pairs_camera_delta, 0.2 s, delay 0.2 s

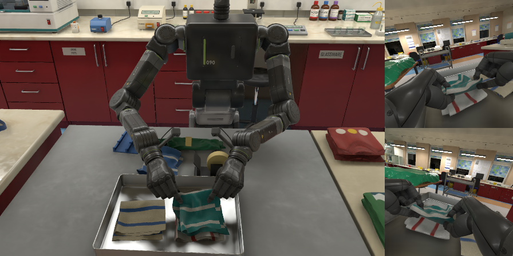R -38 209 957, 52 85 7, -2 9 -100, 0, tips 15 39 123, 16 55 124, 6 45 63, -10 43 56, -22 42 51. L 54 207 957, -53 84 9, 2 -9 100, 0, tips 16 -38 124, 18 -54 125, 6 -45 63, -10 -43 56, -22 -41 51. Base. Camera 1520, 0 -86 -51

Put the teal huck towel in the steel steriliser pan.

R: position x=+0 y=+4 z=+5 rotation rx=+2.1 ry=+0.1 rz=-0.1 thumb thumb_x=+1 thumb_y=+14 thumb_z=-5 index index_x=+2 index_y=-13 index_z=-5 middle middle_x=+0 middle_y=+0 middle_z=+1 ring ring_x=+0 ring_y=+0 ring_z=+0 little little_x=+1 little_y=+0 little_z=+1 | L: position x=+0 y=+4 z=+5 rotation rx=+2.2 ry=+0.1 rz=-0.3 thumb thumb_x=+1 thumb_y=-15 thumb_z=-5 index index_x=+2 index_y=+15 index_z=-6 middle middle_x=+0 middle_y=+0 middle_z=+0 ring ring_x=+0 ring_y=+0 ring_z=+0 little little_x=+0 little_y=+0 little_z=+0 | base forward=+0 left=+0 turn_left=+0.0
